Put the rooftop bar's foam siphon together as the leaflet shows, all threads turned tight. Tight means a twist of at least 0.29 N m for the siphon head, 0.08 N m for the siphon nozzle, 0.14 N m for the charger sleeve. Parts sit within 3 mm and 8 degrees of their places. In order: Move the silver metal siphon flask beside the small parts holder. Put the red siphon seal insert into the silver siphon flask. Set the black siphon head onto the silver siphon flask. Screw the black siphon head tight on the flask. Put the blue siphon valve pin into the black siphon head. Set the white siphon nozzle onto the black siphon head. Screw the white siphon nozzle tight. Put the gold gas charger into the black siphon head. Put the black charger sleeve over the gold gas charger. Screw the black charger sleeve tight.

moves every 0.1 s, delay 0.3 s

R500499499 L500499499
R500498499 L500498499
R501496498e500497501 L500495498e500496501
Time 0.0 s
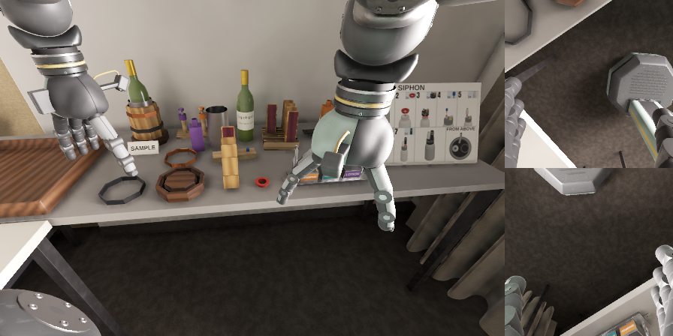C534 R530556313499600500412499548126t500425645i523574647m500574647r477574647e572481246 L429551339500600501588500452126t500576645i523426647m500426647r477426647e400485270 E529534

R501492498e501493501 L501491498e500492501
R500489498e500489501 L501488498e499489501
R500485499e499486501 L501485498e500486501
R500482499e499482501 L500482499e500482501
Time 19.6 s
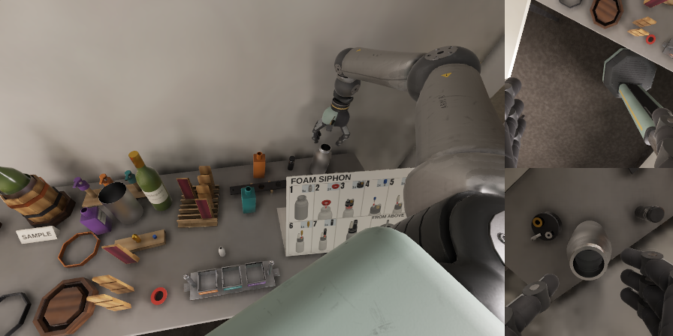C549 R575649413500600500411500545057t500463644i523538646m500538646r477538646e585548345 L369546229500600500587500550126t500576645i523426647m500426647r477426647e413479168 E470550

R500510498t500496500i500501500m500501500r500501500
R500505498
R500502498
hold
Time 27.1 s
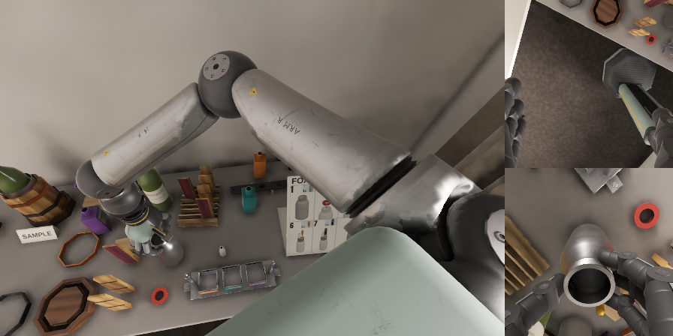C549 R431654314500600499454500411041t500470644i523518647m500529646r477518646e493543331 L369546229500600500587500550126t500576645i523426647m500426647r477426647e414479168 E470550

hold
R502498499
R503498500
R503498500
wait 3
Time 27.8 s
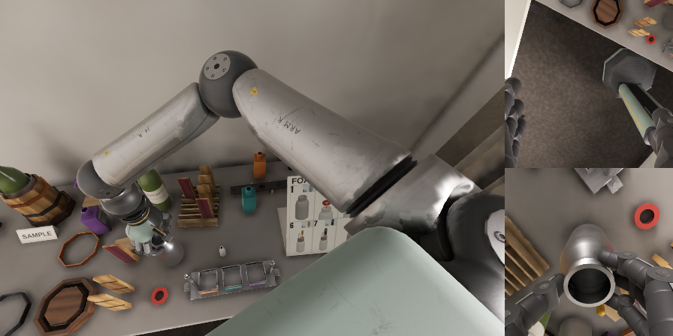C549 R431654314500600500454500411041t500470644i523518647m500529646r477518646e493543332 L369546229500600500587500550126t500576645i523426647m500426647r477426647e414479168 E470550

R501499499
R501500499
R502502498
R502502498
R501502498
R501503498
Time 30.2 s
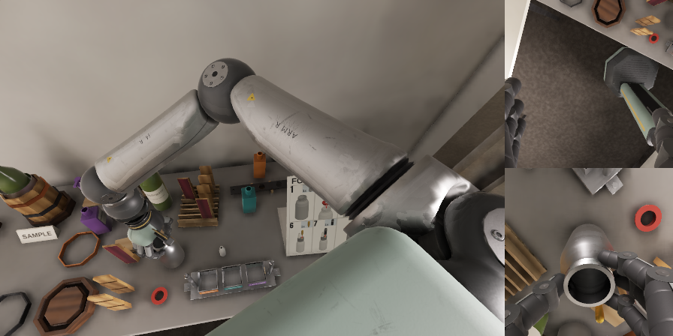C549 R431657313500600500454500411041t500470644i523518647m500529646r477518646e492546331 L367552230501600498588500548126t500576645i523426647m500426647r477426647e408481170 E470550

L495559511501502495500e464523509
L501569515503499492500e463527509
L510574519506495489500e464531508
L519574521508492487500e467534506
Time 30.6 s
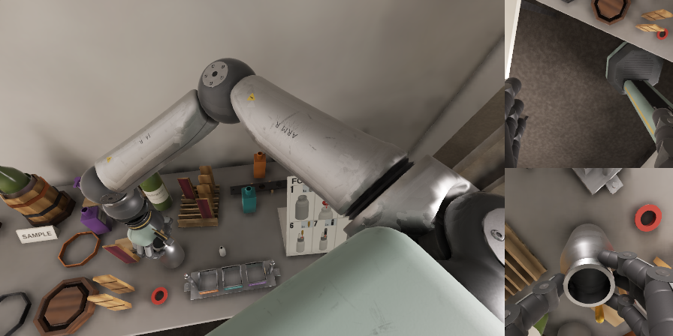C549 R431657313500600500454500411041t500470644i523518647m500529646r477518647e492546331 L362573233506600496590497544126t500576645i523426647m500426647r477426647e394489173 E470550

L527571521509488486500e471536503
L535568520510485484500e473539501
L542564519510482481500e476541500
L547559518509479480500e479543499
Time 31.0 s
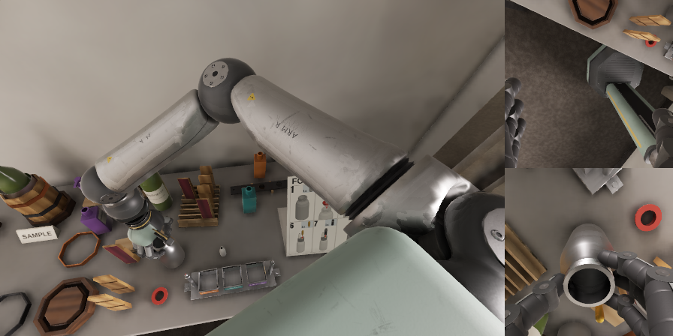C549 R431657313500600500454500411041t500470644i523518647m500529646r477518647e493546331 L368605242524597505583477550126t500576645i523426647m500426647r477426647e380504176 E470550

L552553516507476478500e482545497
L554546514506474477500e485546496
L554538511505472476500e490546492
L552531509503470475500e494547490
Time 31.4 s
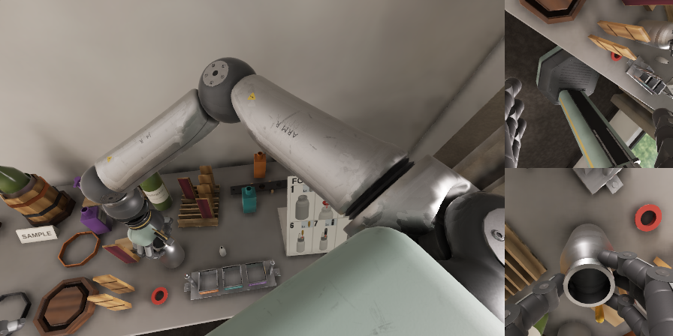C549 R431657313500600500454500411041t500470644i523518647m500529646r477518647e493546331 L386632251546585527556449566126t500576645i523426647m500426647r477426647e371522176 E470550

L548524506502469475500e498545489
L544518503500469474500e502544487
L538514501499469474500e505542486
L532510498497469475500
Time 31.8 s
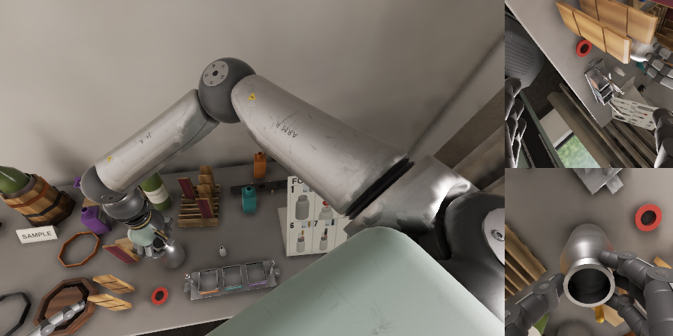C549 R431657313500600500454500411041t500470644i523518647m500529646r477518647e493546331 L409648257557563553502434575126t500576645i523426647m500426647r477426647e368542172 E470550

L527507494496469475500
L522505492497471476500
L517505489496473478500
L512504487496475481500
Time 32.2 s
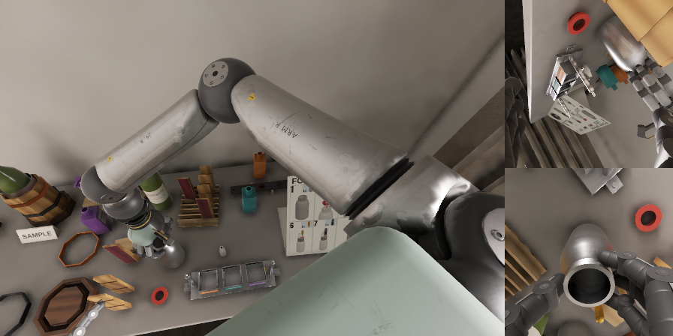C549 R431657313500600500454500411041t500470644i523518647m500529646r477518647e492546331 L424654257547544577444447564126t500576645i523426647m500426647r477426647e371558166 E470550

L510504486496476482500
L508503486496479484500
L506502486497482487500e510514492
L505502487497485489500
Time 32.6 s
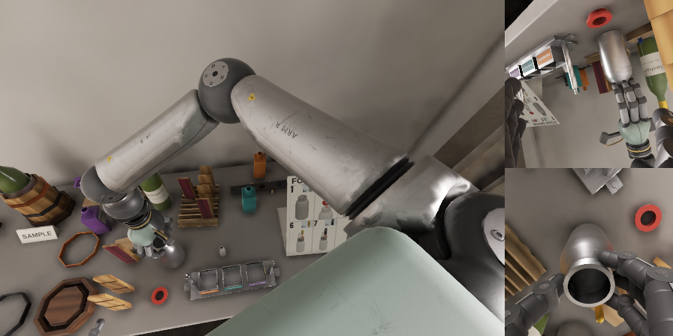C549 R431657313500600500454500411041t500470644i523518647m500529646r477518647e492546331 L430656253526537589410475536126t500576645i523426647m500426647r477426647e378570159 E470550

L504501490498488492500
L504501492499492494500
L503500494499495496500
hold
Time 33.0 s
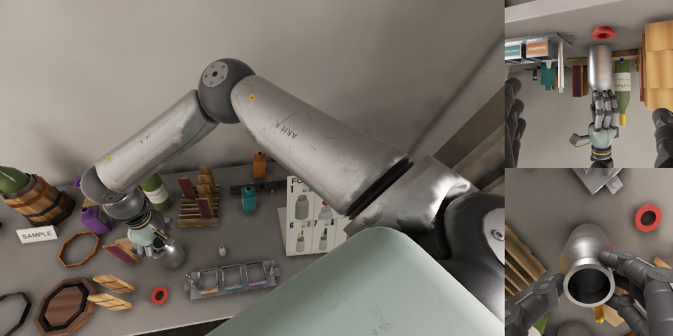C549 R431657313500600500454500411041t500470644i523518647m500529646r477518647e492546331 L431657247510538592401495513126t500576645i523426647m500426647r477426647e382575155 E470550

hold
hold
hold
hold
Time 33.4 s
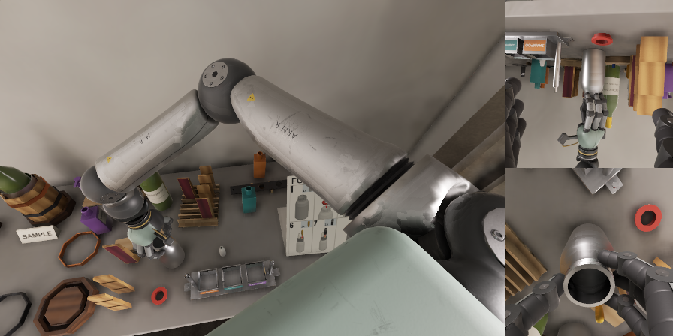C549 R431657313500600499454500411041t500470644i523518647m500529646r477518647e492546331 L431658245506539592400500506126t500576645i523426647m500426647r477426647e383575154 E470550

L502499499
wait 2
R501499499t500524492i500487495m500484495r500487496 L502499500
Rt500511497i500494498m500493498r500494498
Rt500499500i500500501m500501500r500501500
Ri500501500
Ri500501500m500501500r500501500
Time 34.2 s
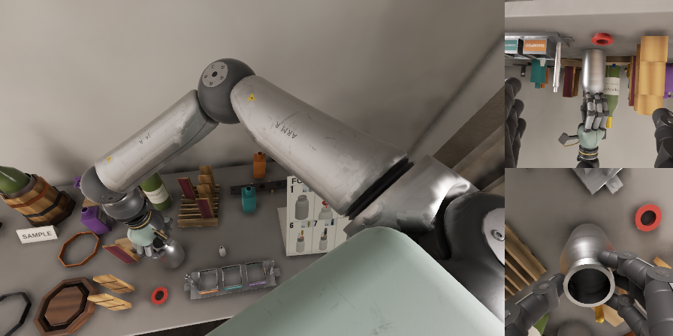C549 R431657313500600500454500411042t500469644i523518647m500529646r477518647e492546331 L432658245506539592400500506126t500576645i523426647m500426647r477426647e383576154 E470550

Rt500501500i500501499m500501500r500501500
Rt500499500i500502500m500502500r500502500
Rt500495500i500507500m500506501r500507500
Rt500490499i500515499m500509500r500514499
Rt500488499i500517499m500510500r500517499
Rt500491500m500506500r500513500
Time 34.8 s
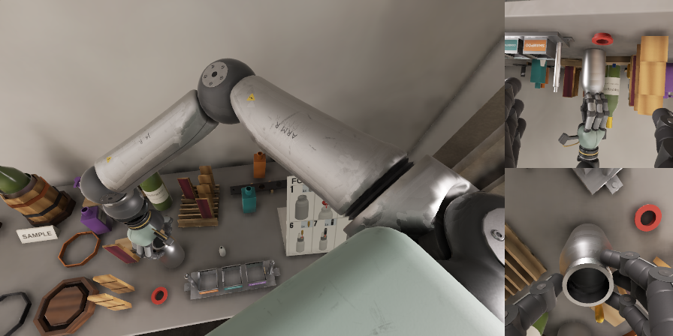C549 R431657313500600500454500411047t500467645i523521647m500531646r477520647e492546331 L432658245506539592400500506126t500576645i523426647m500426647r477426647e383576154 E470550

Rt500497500m500502500
Ri500503500r500504500 Lt500499500i500501500m500501500r500501500
R502493499t500503501m500499500 Lt500496500i500504500m500504500r500504500
R501483497m500498500 Lt500492500i500508500m500508500r500508500
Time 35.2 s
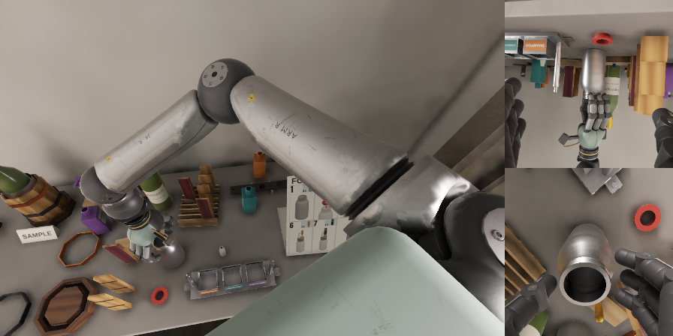C549 R431657313500600500454500411067t500456644i523537646m500541647r477536646e492546331 L432658245506539592400500506126t500576645i523426647m500426647r477426647e383576154 E470550

R499477485 Lt500490500i500510500m500510500r500510500
R498477470t500502500m500499500 Lt500489500i500510500m500510500r500510500
R496485457 L501499499t500491500i500510500m500510500r500510500
R495496450 Lt500493500i500504500m500504500r500504500
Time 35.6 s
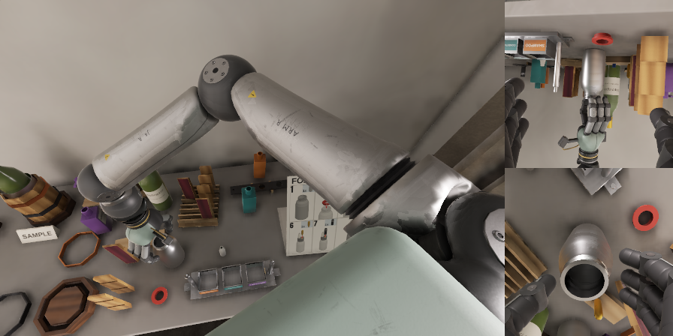C549 R430653312500600500454500411064t500458645i523538646m500540647r477539646e492542331 L432658245506539592400500506120t500570645i523432647m500432647r477432647e383576154 E470550

R496514454500499500500 Lt500494500i500504500m500504500r500504500
R496530462e479521479 Lt500501500
R498540475 Lt500505500i500499500m500499500r500499500
R500543487e491536488 Lt500502499i500502500m500502500r500502500
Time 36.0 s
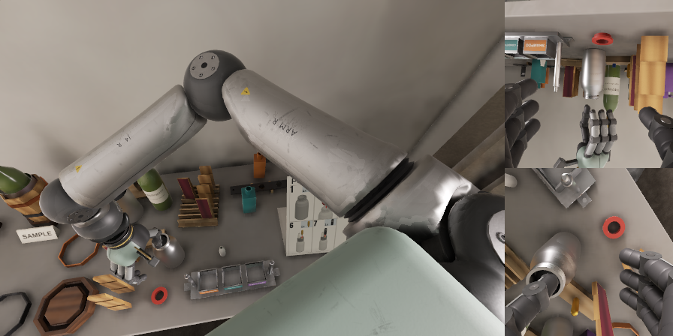C549 R428649293500600500455500411062t500459645i523539646m500539647r477539646e485544324 L432658245506539592400500506101t500560646i523442647m500442647r477442647e383575154 E470550

R501537495e499540495 Lt500496499
R502526498e504534499 Lt500490500i500504500m500504500r500504500
R502515499e503521499 Lt500499500i500499500m500499500r500499500
Re501508499 Lt500499500i500501500m500501500r500501500
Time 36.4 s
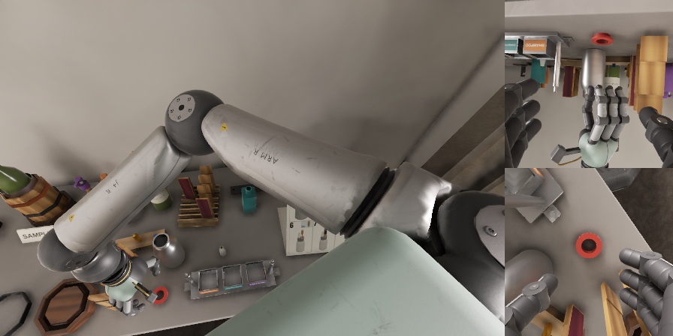C549 R427667284501600500455500411062t500459645i523539646m500539647r477539646e481559319 L432658246506539592400500506101t500562645i523443647m500443647r477443647e383576155 E470550

Lt500492500i500505500m500505500r500505500
Lt500501500i500499500m500499500r500499500
Ri500499500m500499500r500499500 Lt500501500i500499500m500499500r500499500
R501504501t500501500e499507498 Li500498500m500498500r500498500
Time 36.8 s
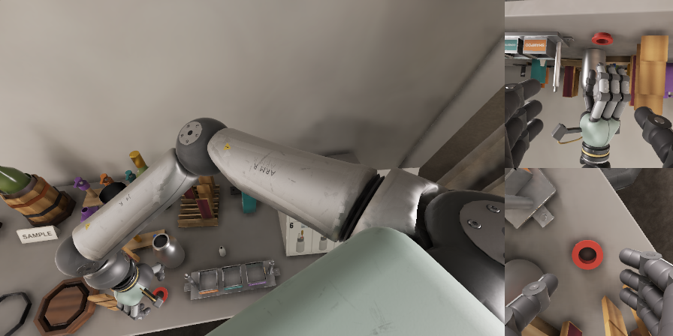C549 R427672284500600499455500411062t500459645i523539646m500539647r477539646e481564319 L432658245506539592400500506095t500557645i523445647m500445647r477445647e383576154 E470550

R501511501501500500500t500508499i500496500m500496500r500496500e503516498
R502518501t500502500i500498500m500498500r500498500e503521496
R502523501501500501500t500505500i500497500m500497500r500497500e502522494
R501525500t500499500i500500501m500499500r500499500e503524493
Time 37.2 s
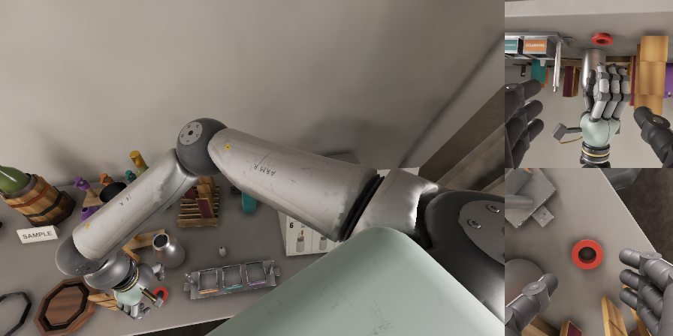C549 R427673284500600500455500411061t500459645i523538646m500539647r477539646e482567319 L432657246506539592400500506094t500557645i523445647m500445647r477445647e383575154 E470550

R501524500e503525492
R501518500t500499500e503521493
R502512500e502515495
R502507500500500500500i500500499e502509497
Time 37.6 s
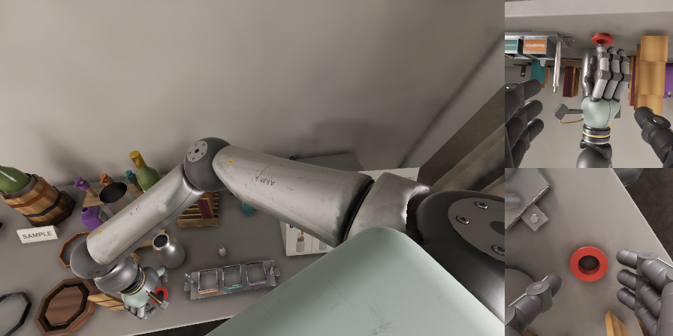C549 R427684284500600501455500411055t500463645i523536647m500536647r477536646e483578316 L432658245506539592400500506094t500557645i523445647m500445647r477445647e383576154 E470550

hold
R501500499
hold
hold
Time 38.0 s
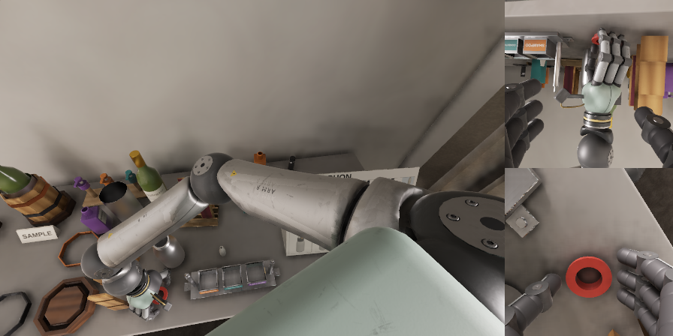C549 R427689285500600501455501411056t500463645i523536647m500536647r477536646e485582315 L432657245506539592400500506094t500557645i523445647m500445647r477445647e383575154 E470550

R501499500
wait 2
Rt500502500i500498500m500498500r500498500
R502500500t500505500i500495500m500495500r500495500
hold
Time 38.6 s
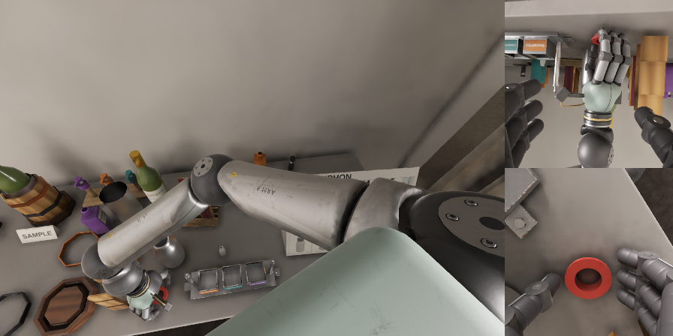C549 R427689285500600501455500411055t500463645i523536646m500536647r477536646e484582315 L432657245506539592400500506094t500557645i523445647m500445647r477445647e383575154 E470550

Rt500505500i500495500m500495500r500495500
Rt500505500i500496500m500495500r500495500
Rt500505500i500495500m500495500r500495500
Rt500505500m500495500r500495500
Rt500499500i500496500m500499500r500495500
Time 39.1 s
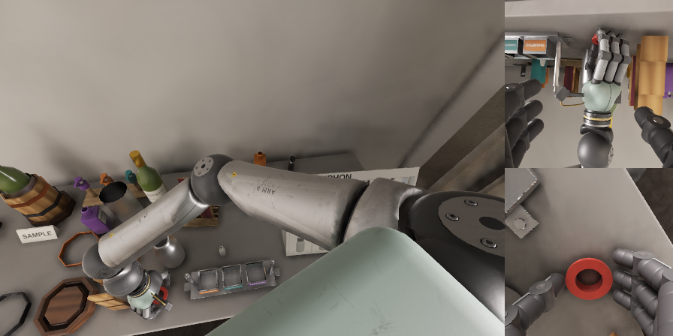C549 R427689285500600501455501411045t500468645i523531646m500531647r477530647e485582315 L432657245506539592400500506094t500557645i523445647m500445647r477445647e383575154 E470550

Ri500496500r500495500
Ri500496500m500500499r500495500
Ri500496500r500495500
Ri500496500r500495500
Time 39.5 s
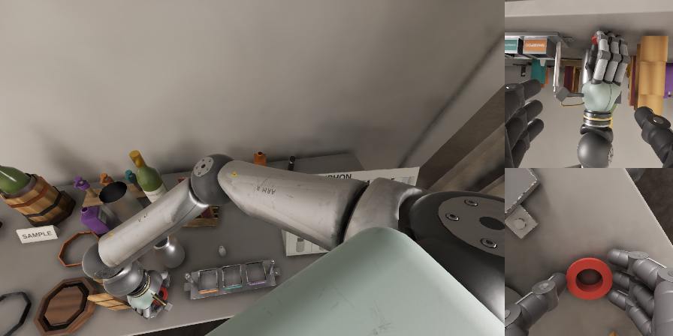C549 R427689285500600501455500411044t500468645i523526646m500530647r477525647e485582315 L432657245506539592400500506094t500557645i523445647m500445647r477445647e383575154 E470550

Ri500496500r500495500
Ri500496500r500495500
Ri500496500r500495500
Ri500496500r500495500
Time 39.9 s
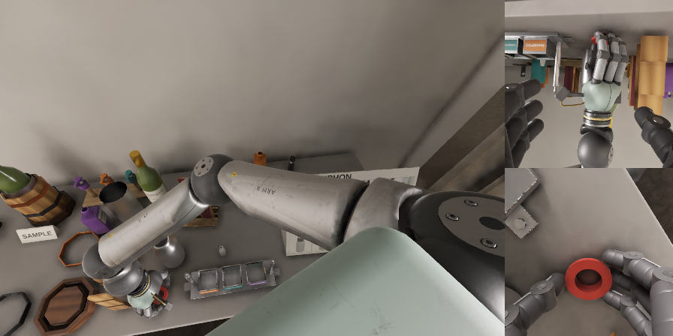C549 R427689285500600501455501411045t500467645i523522646m500530646r477519647e485582315 L432657245506539592400500506094t500557645i523445647m500445647r477445647e383575154 E470550

Ri500496500r500495500
Rt500502499i500501500r500499499
Rt500507499i500499500m500498500r500499499
Rt500511498i500497499m500496500r500497499
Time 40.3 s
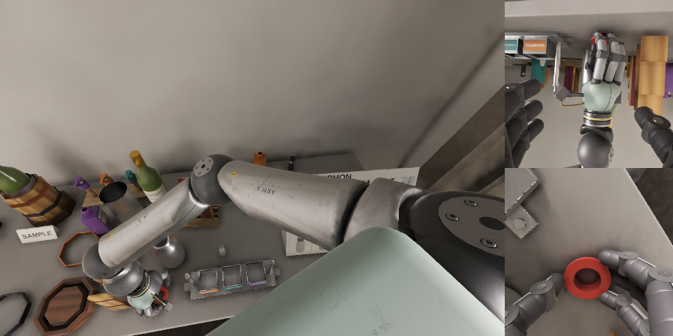C549 R427689285500600501455501411045t500467645i523518646m500530646r477515647e485582315 L432657245506539592400500506094t500557645i523445647m500445647r477445647e383575154 E470550

Rt500512497i500495498m500495499r500495498
Rt500511498i500493498m500495499r500493498
R501497500m500494499
R501488500500499500500r500493498
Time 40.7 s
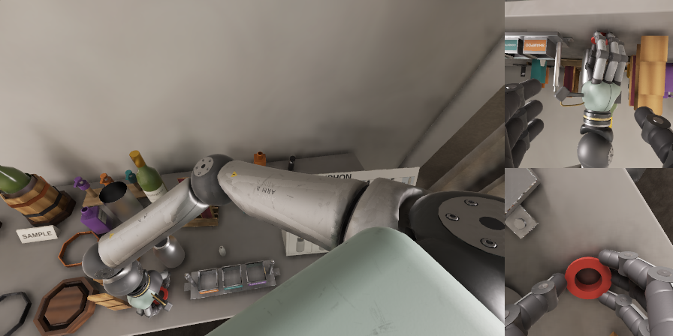C549 R427689285500600501455500411041t500470644i523519647m500529646r477515647e485582315 L432657245506539592400500506094t500557645i523445647m500445647r477445647e383575154 E470550

R501476500500498500500
R501463500500497500500
R501454501500497500500 L501500501
R501448504500496500500e501468514 L502501507
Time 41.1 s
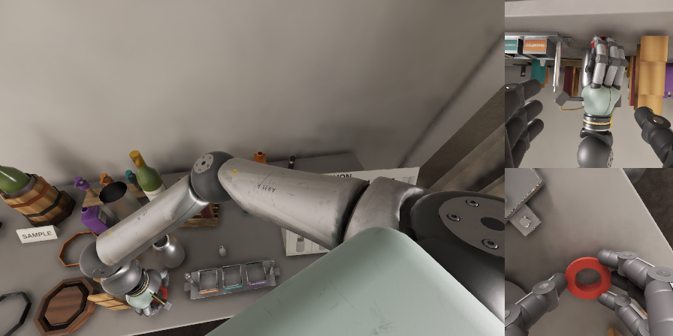C549 R427684285500600501456500410040t500470645i523518646m500528646r477514647e485579317 L432657245506539592400500506094t500557645i523445647m500445647r477445647e383575154 E470550

R500446508500496500500e499455513 L502503515
R500448516500496500500e498442511 L502506524
R499451524500496499500e501440508 L503508530
R499460534500496499500e507455509 L503509535500499500500
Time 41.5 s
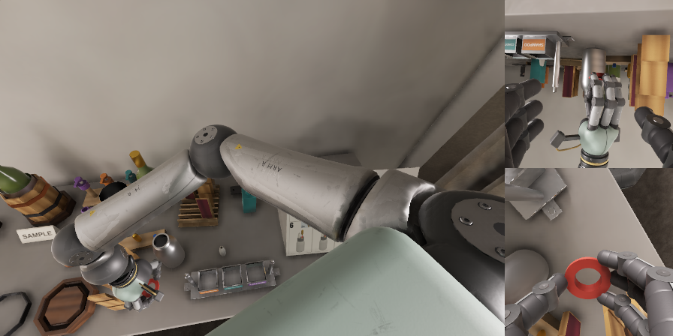C549 R427663287499600501461500408040t500470645i523518646m500528646r477514647e485565323 L432659249506539592400500506094t500557645i523445647m500445647r477445647e384578155 E470550

R498470542500496500500 L502509538
R497480546500496500500 L501509539
R497488542500497500500 L500508539
R499496528500498500500 L499508538
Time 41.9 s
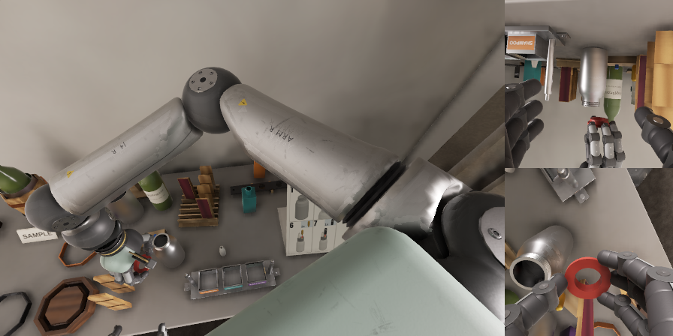C549 R426645301499600501467501405040t500470645i523518646m500528646r477514647e489545328 L433663264505539592400500505094t500557645i523445647m500445647r477445647e388588157 E470550

R500501515500499500500 L498507537
R500502506 L498506533
R501501503 L499505529
L499503521
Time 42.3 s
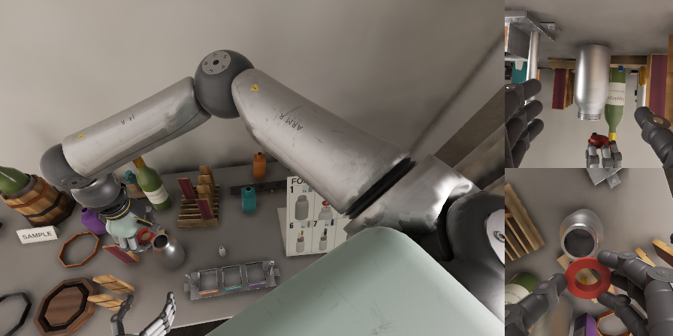C549 R425643314500600500471500404040t500470645i523518646m500528646r477514647e491543330 L432667281505539592400500505094t500557645i523445647m500445647r477445647e391599162 E470550

R502500501 L500501513
L500500507
L501500503
R501499499
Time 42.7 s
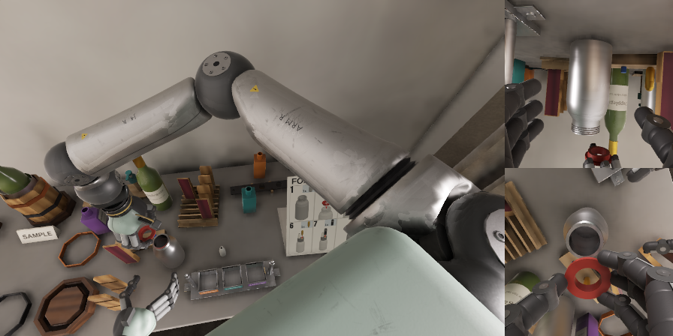C549 R425643315500600501471500404040t500470645i523518646m500528646r477514647e492543331 L431669291505539592400500506094t500557645i523445647m500445647r477445647e393605167 E470550

hold
hold
L502502508t500498500i500501500m500501500r500501500
L502506517t500497500
L502510526t500490500i500504500m500504500r500504500
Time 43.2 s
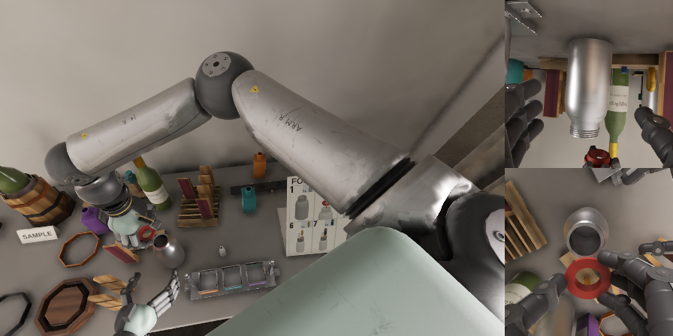C549 R424644315499600501471501404040t500470645i523518646m500528646r477514647e491543331 L431669292505539592400500506094t500557645i523445647m500445647r477445647e393606168 E470550

L503512532t500500499i500499500m500499500r500499500
L503512533t500494500i500503500m500503500r500503500
L503511529499500501500t500503500i500500499m500500499r500500499
L502508521
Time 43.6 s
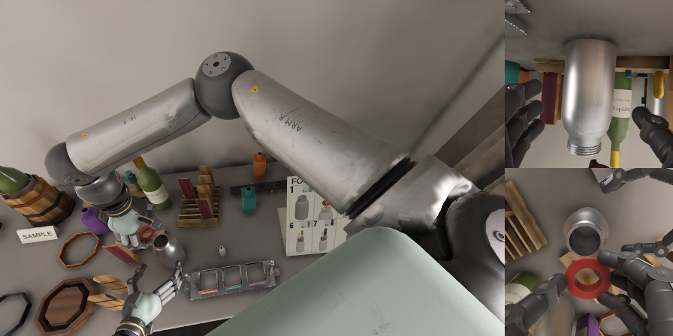C549 R424644315500600501471501404040t500470645i523518646m500528646r477514647e491543331 L432673302505539592400500506087t500551645i523447647m500447647r477447647e397613175 E470550

L502505513i500499500m500499500r500499500
L502503507
L501501503
hold
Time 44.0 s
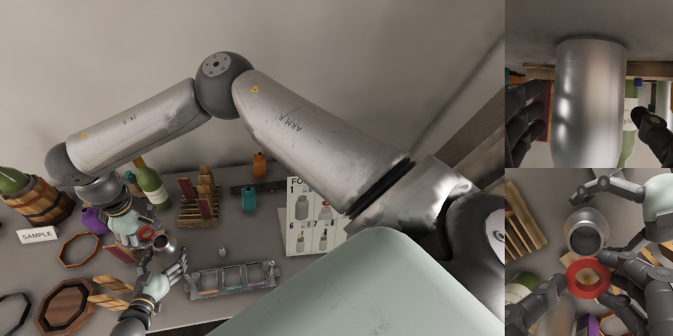C549 R424644315499600501471500404040t500470645i523518646m500528646r477514647e491543330 L432677312505539592400499506089t500554645i523447646m500447646r477447646e400619182 E470550

L501499500
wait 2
Lt500498500i500502500m500502500r500502500
Lt500495500i500505500m500505500r500505500
Lt500491500i500508500m500508500r500508500
Lt500490500i500511500m500511500r500511500
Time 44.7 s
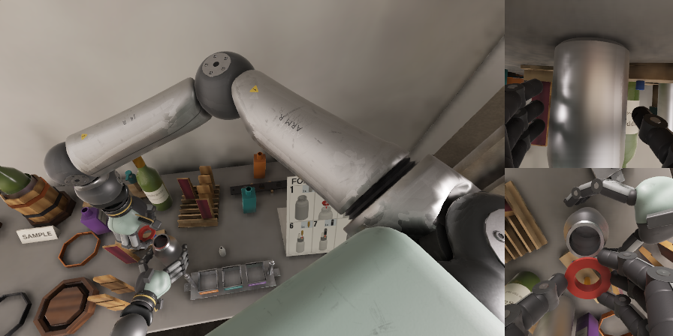C549 R424644315499600501471500404040t500470645i523518646m500528646r477514647e491543330 L432678313505539592400499506089t500553645i523447647m500447647r477447647e400619183 E470550

Li500512500m500512500r500512500
Lt500494500i500512500m500512500r500512500
Lt500504500i500499500m500499500r500512500
Lt500499500i500501500m500501500r500501500
Lt500485498i500506499m500506499r500504499
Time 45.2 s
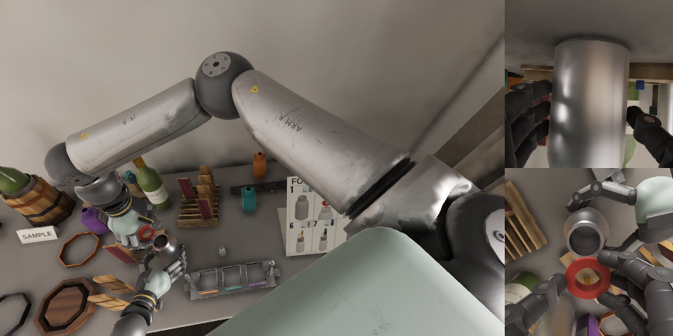C549 R424644315499600501471500404040t500470645i523518646m500528646r477514647e491543330 L432678313505539592400499506070t500545645i523458647m500457647r477459647e400619183 E470550

Lt500472495i500514498m500514498r500509498
Lt500471495i500515498m500515498r500512498
Lt500469493i500519497m500519497r500517497
Lm500520497r500518497
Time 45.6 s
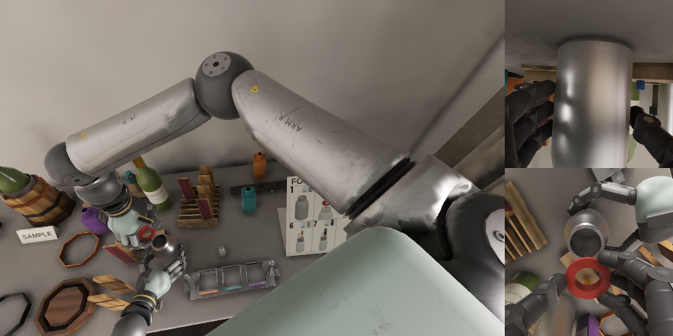C549 R424644315499600501471500404040t500470645i523518646m500528646r477514647e491543330 L432678313505539592400499506069t500545645i523460647m500459647r477461647e400619183 E470550

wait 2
R507503498499500504500
R513507497499499508500
R517510497498500510500
R516512497497500510500
